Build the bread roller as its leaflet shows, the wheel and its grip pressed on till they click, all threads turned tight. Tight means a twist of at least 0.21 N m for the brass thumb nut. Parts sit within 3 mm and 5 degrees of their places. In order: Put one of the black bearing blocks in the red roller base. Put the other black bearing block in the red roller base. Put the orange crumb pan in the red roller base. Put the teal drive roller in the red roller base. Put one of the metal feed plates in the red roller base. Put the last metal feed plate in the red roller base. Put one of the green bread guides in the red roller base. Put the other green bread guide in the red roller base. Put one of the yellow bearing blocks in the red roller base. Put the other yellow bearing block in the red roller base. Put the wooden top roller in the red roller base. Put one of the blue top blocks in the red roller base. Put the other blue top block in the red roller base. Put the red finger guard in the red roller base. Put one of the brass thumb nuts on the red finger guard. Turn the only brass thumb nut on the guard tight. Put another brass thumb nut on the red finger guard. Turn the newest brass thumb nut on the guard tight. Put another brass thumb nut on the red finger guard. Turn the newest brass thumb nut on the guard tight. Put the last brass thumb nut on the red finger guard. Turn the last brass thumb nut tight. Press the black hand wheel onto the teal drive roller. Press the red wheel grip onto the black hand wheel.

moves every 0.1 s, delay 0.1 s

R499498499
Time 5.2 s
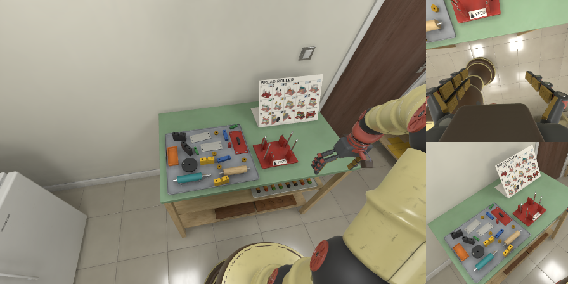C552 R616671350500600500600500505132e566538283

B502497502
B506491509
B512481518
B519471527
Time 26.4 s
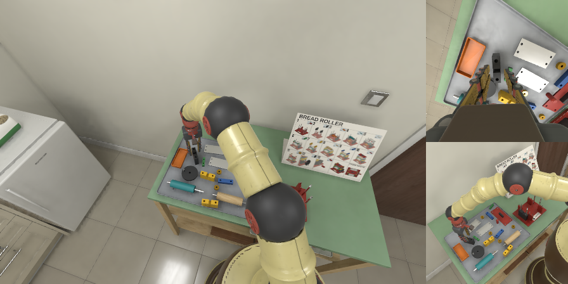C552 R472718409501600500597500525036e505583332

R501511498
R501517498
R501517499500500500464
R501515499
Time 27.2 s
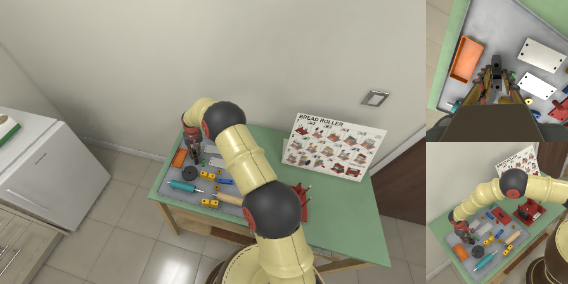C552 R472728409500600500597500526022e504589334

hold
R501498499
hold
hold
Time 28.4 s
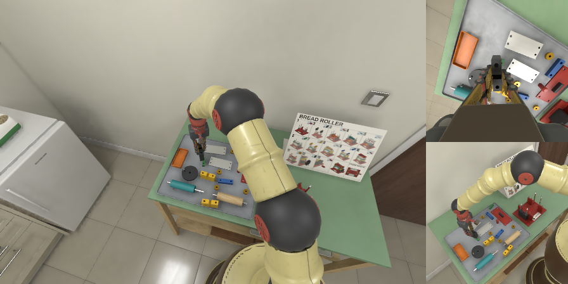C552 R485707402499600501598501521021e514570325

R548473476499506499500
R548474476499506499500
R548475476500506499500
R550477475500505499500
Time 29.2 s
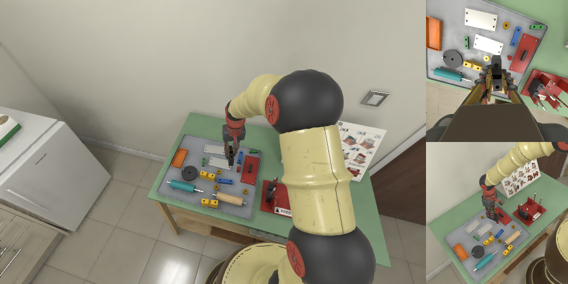C552 R523690382499600501600501505021e534549305

R553486474499505499500
R553488474499506499500
R553490474500506499500
R554491475500506499500
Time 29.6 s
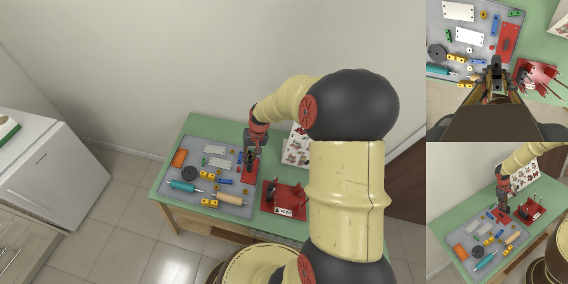C552 R543686372499600501600501497021e542544296

R554492474500505499500
R554492474499506499500
R553492473499506499500
R553492473499506499500
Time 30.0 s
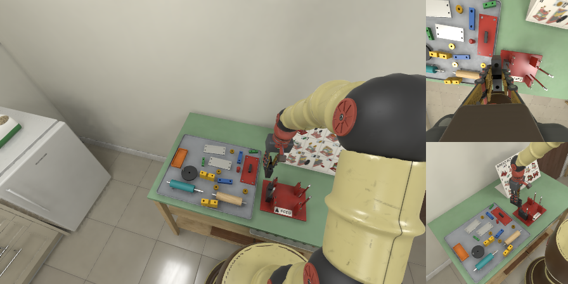C552 R564683362499600501599501489021e550540288

R553492473499505499500
R553492474499505499500
R553492474500506499500
R553492474500506499500
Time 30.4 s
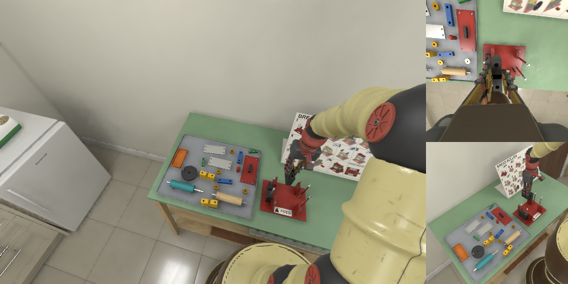C552 R585681351499600501598501482021e556539281

R552492474500506498500
R548494476499505498500
R534505483499504499500
R518516491499502499500
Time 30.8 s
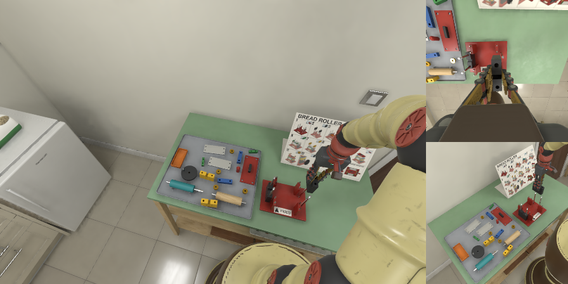C552 R603680343499600501597501474021e561538279

R506518497
R501511500
R499503499
hold
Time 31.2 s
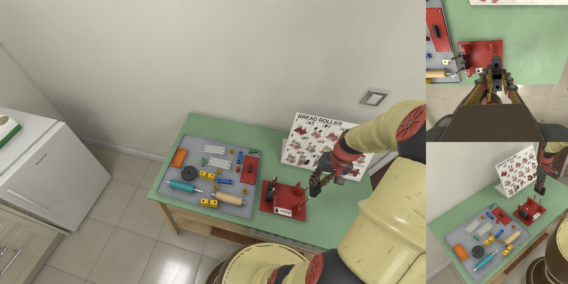C552 R604686342500600500597500474021e563541281

hold
hold
hold
hold
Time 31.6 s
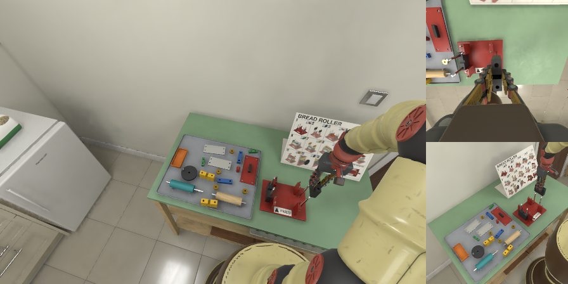C552 R605686342500600500597500474021e563541282

R499499499
R497499499
R496499499
R497498499
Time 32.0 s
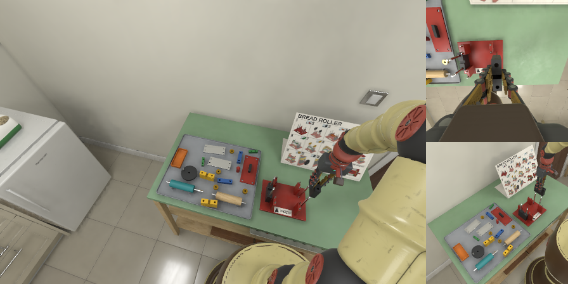C552 R604686342500600500597500474021e563541282

hold
hold
R500501499
R501504499
R501505498
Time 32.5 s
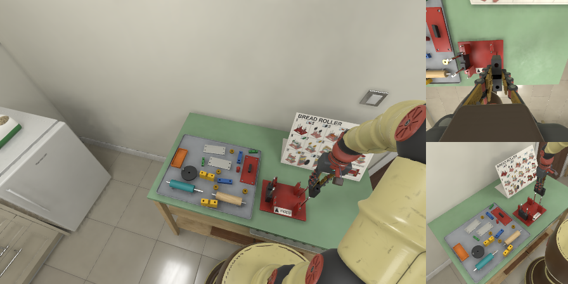C552 R604687342500600500597500474021e564541283

R500504498
R499504498
R498506499
R499512499
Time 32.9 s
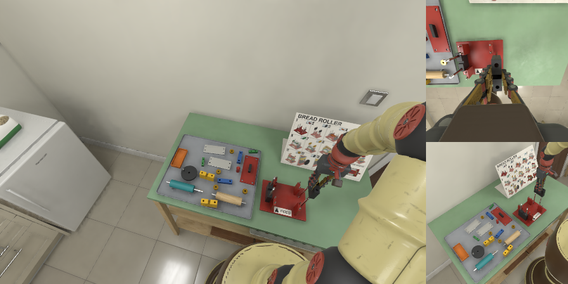C552 R604689342500600500597500474021e565542284

R499518499
R499514499
R499505499
hold
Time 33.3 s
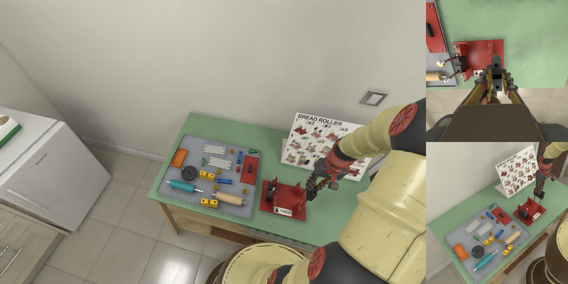C552 R604696342500600500597500474021e567545287

hold
hold
R499505499
R500514500
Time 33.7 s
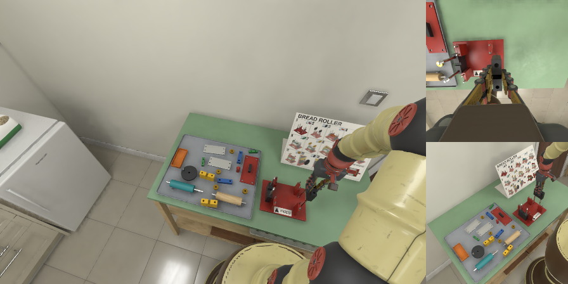C552 R604695342500600500597500474021e567545287

R499524499
R499529499
R499532499
R499533499
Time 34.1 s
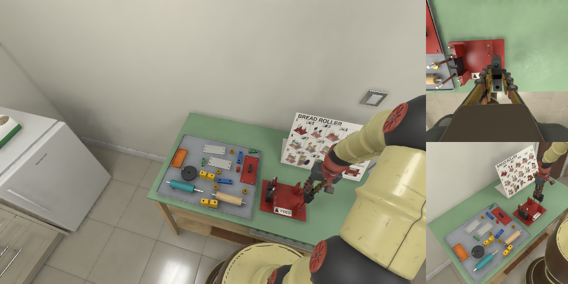C552 R604706342500600500597500474021e572551294

R499533499
R499531499
R499525499
R499519499501500500510
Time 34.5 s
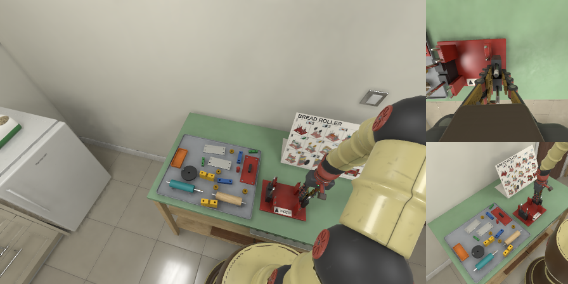C552 R604720342500600500597500474021e577559301

R499512499
R499507499
R500502499
hold
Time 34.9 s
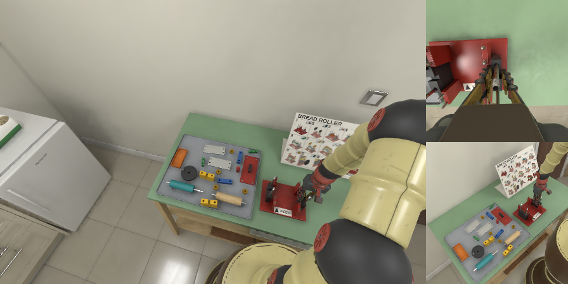C552 R604725342500600501597500474022e578562303

R499499498
hold
hold
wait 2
R499489499
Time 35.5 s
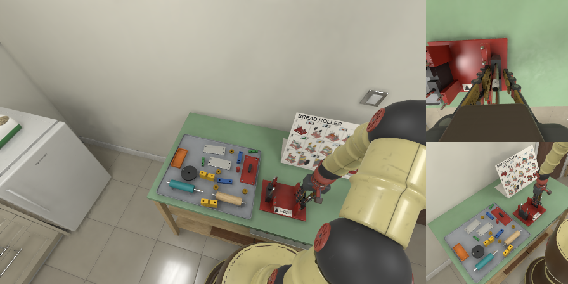C552 R604726342500600500597500474031e578562304

R499478499
R499463499
R499453499
R499444499
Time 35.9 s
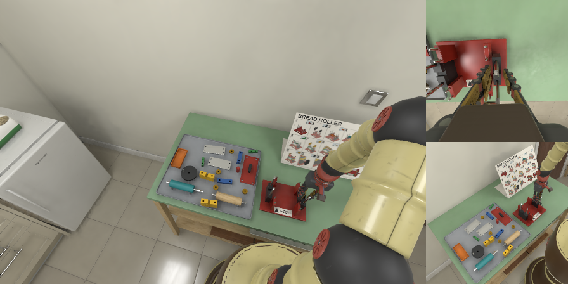C552 R604713341500600501597500474031e574554296

R495443501499500500540
R481454507
R465468515
R452483521
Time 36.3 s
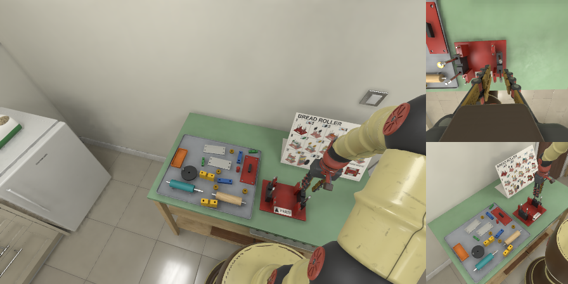C552 R598695345500600500597500474034e564544288

R447491523
R445496523
R445497522
R445497522
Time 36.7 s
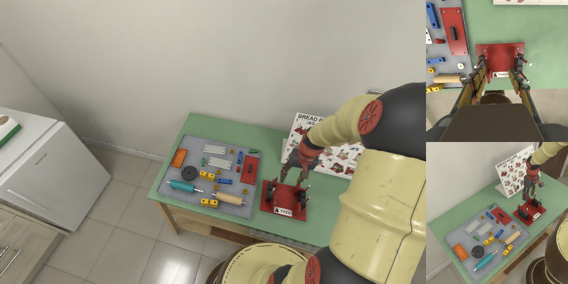C552 R577693354501600500597499474066e555543290

R445499522
R445500523501501501500
R446502524
R446504524
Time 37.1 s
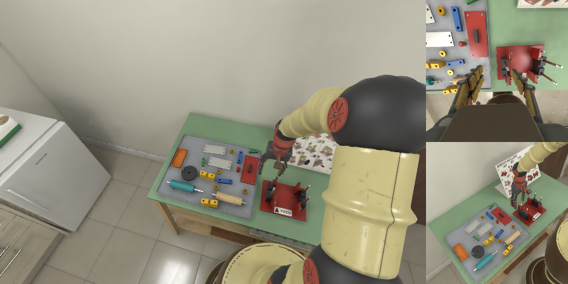C552 R556693364501600500596499473071e547545295

R446506523
R446508523
R447509523
R447512522
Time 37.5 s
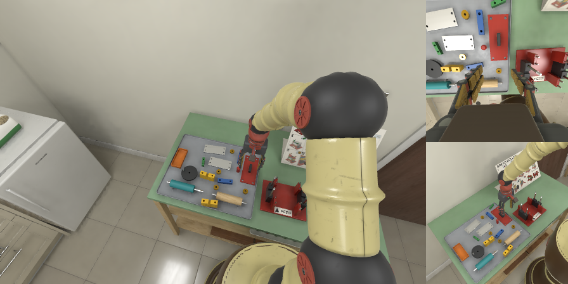C552 R535697373501600500596499473071e538549303

R447513522
R448514522
R448514522
R449514522
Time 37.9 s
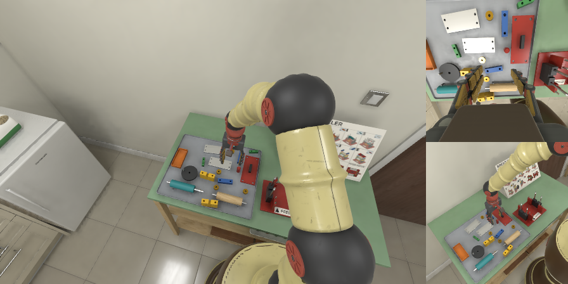C552 R514702383501600500596499473071e528556312

R448515522
R448514523501501501500
R448515522
R449515522
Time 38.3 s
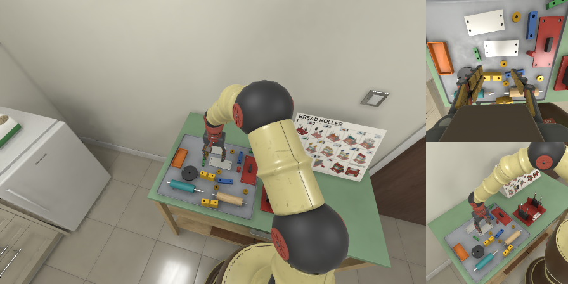C552 R494708392501600500596499472071e517565320

R449515522
R448514522
R448514522
R448514522
